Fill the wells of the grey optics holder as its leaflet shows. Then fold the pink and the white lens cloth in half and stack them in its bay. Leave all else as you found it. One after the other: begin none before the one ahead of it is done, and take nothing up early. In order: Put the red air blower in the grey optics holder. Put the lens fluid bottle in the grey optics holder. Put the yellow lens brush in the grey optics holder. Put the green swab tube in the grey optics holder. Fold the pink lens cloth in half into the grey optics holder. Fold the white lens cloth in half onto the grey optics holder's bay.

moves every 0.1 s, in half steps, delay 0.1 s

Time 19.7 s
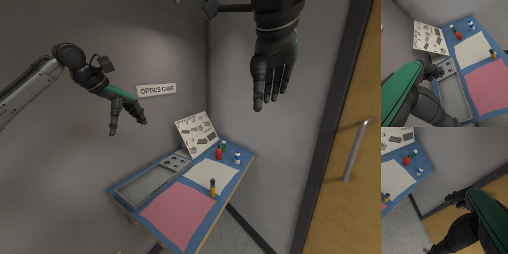C518 R536516331500600501549500587096t515488623i521606624m504606625r487607622l472604602e572504245 L446536358501600500451500413096t515512623i521394624m504394625r487393622l472396602e387541294 E529513

B538471580
B539471583
B540470585
B541470587
B542469589
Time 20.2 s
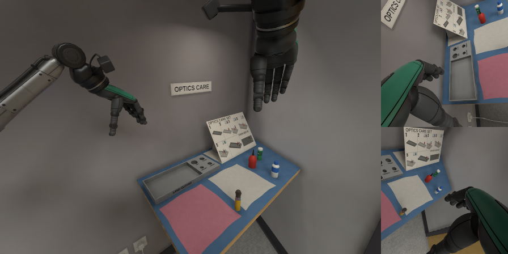C518 R536517331500600501549500587096t515488623i521606624m504606625r487607622l472604602e573504248 L446536358501600500451500413096t515512623i521394624m504394625r487393622l472396602e387541292 E529513

B542469590
B542468590
B542468589
B542469588
B541470587
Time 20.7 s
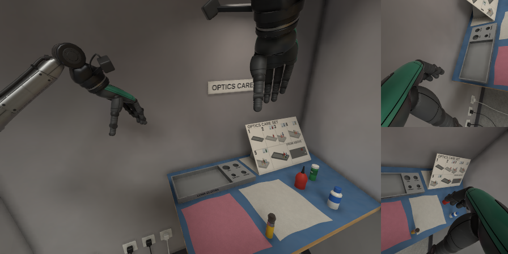C518 R536516331500600501549500587096t515488623i521606624m504606625r487607622l472604602e573504248 L445536358501600500451500413096t515512623i521394624m504394625r487393622l472396602e387541292 E529513

B540470586
B539470583
B537472580
B535473576
B533474572
